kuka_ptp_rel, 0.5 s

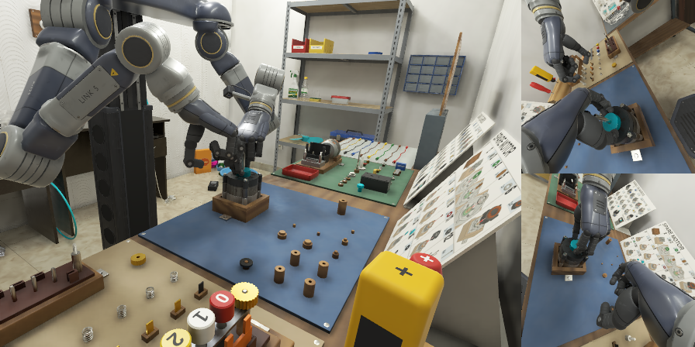R joints 61 36 -62 117 59 -94 -24, 407 -163 153, 0 0 -100, 58 81 0, 23, tips 16 21 106, 17 74 108, 6 44 74, -10 40 66, -21 39 60. L joints 34 37 -71 110 54 -83 -21, 368 -9 114, 0 0 -100, -20 98 1, 33, tips 15 -23 124, 24 -70 125, 7 -72 125, -10 -41 60, -21 -40 54. Torso joints 620. Base. Camera 764 -585 332, -49 82 -32, 85 53 6

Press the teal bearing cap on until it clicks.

R: PTP_REL {A1 -1.40, A2 0.83, A3 1.04, A4 -2.67, A5 -1.57, A6 1.75, A7 1.40}
R: GRIP(17.9)
R: SET_thumb({thumb_x 0.0, thumb_y 3.1, thumb_z -1.0})
R: SET_index({index_x 0.3, index_y -4.1, index_z -0.8})
R: SET_middle({middle_x 0.0, middle_y 0.0, middle_z -1.1})
L: PTP_REL {A1 -0.03, A2 0.01, A3 0.04, A4 -0.06, A5 0.03, A6 0.00, A7 -0.03}
L: GRIP(33.2)
L: SET_thumb({thumb_x -0.5, thumb_y 4.3, thumb_z 0.6})
L: SET_index({index_x 0.4, index_y -3.5, index_z 0.7})
L: SET_middle({middle_x 0.1, middle_y -2.2, middle_z 0.8})
